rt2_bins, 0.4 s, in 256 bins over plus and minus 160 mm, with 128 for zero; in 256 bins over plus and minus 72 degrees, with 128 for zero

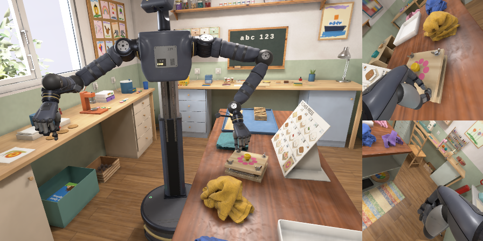R 578 -445 294, 0 -1 -100, 100 0 0, 0, tips 21 44 80, 17 48 125, 6 43 74, -10 40 66, -22 39 60. L 357 351 72, -1 0 -100, -99 -14 1, 1, tips 22 -35 124, 16 -59 125, 7 -44 67, -10 -42 60, -22 -41 54. Base. Camera 1413 5 629, -94 4 -34, 6 100 -5

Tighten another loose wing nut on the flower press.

0 128 128 128 128 128 128 255 128 128 128 128 128 128 128 128 128 128 128 128 128 128 128 129 128 128 128 128 100 255 128 128 128 128 128 128 128 128 128 128 128 128 128 128 128 128 128 128
